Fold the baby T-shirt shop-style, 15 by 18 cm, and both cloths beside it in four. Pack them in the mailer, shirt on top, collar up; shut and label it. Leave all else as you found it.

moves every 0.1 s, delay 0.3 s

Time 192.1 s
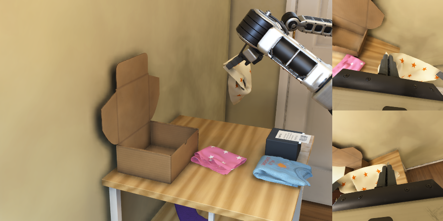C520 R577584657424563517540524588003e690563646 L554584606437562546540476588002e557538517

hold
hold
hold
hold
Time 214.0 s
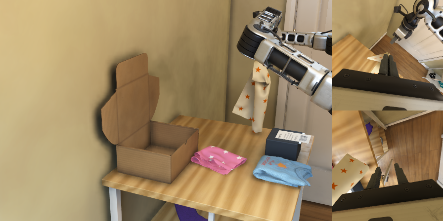C520 R600624681485598488541517590038e666572645 L589580639503573569600491505002e561549535

hold
hold
hold
hold
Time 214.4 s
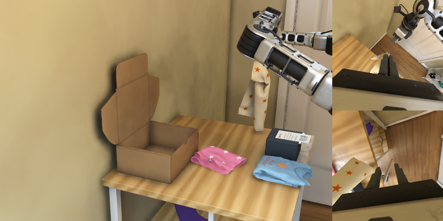C520 R600624681485598488541517590038e666572645 L589580639503573569600491505002e561549535

hold
hold
hold
hold
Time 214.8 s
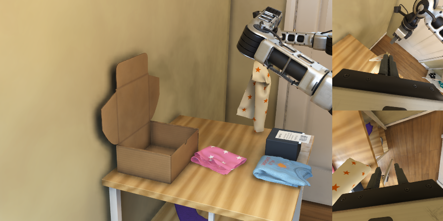C520 R600624681485598488541517590038e666572645 L589580639503573569600491505002e561549535

hold
hold
hold
hold
